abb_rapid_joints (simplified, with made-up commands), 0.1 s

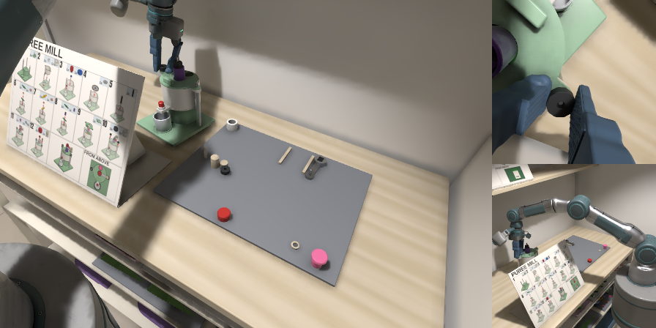R joints -23 57 52 10 71 -1, 685 329 157, -7 15 -99, -36 92 17, 23. Torso joints 234. Base. Camera 113 -322 546, 64 36 -68, 54 -84 6
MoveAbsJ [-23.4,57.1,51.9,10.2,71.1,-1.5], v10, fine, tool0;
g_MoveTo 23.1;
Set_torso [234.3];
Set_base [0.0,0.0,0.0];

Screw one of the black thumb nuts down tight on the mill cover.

MoveAbsJ [-23.4,54.4,57.4,9.7,63.1,26.8], v300, fine, tool0;
g_MoveTo 14.3;
